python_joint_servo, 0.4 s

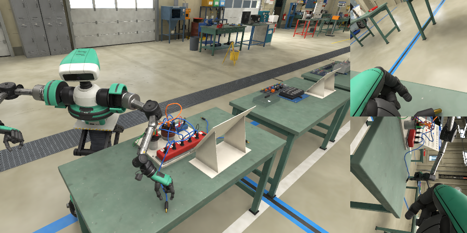R joints 46 95 -39 115 153 -52 -133, 466 -247 179, 66 40 -64, -42 90 12, 15, tips 15 26 124, 15 69 125, 6 43 74, -10 40 66, -21 39 59. L joints 110 57 -122 69 53 -72 117, 615 567 58, 21 16 -96, -4 -98 -17, 21, tips 15 -22 124, 15 -71 125, 6 -44 74, -10 -40 66, -21 -39 59. Torso joints 199. Base. Camera 1359 620 917, -88 -3 -48, -6 100 4
right.servo_j([0.801, 1.651, -0.688, 2.014, 2.668, -0.906, -2.323])
right.gripper.move(0.015)
right.move_thumb(0.015, 0.026, 0.124)
right.move_index(0.015, 0.069, 0.125)
right.move_middle(0.006, 0.043, 0.074)
right.move_ring(-0.010, 0.040, 0.066)
right.move_little(-0.021, 0.039, 0.059)
left.servo_j([1.923, 0.990, -2.122, 1.204, 0.926, -1.262, 2.036])
left.gripper.move(0.021)
left.move_thumb(0.015, -0.022, 0.124)
left.move_index(0.015, -0.071, 0.125)
left.move_middle(0.006, -0.044, 0.074)
left.move_ring(-0.010, -0.040, 0.066)
left.move_little(-0.021, -0.039, 0.059)
torso.move(0.199)
base.move(0.000, 0.000, 0.000)

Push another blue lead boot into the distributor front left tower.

right.move_index(0.014, 0.069, 0.125)
right.move_middle(0.006, 0.044, 0.074)
right.move_ring(-0.010, 0.040, 0.065)
left.servo_j([1.898, 0.984, -2.120, 1.197, 0.920, -1.248, 2.053])
left.gripper.move(0.020)
left.move_index(0.014, -0.071, 0.125)
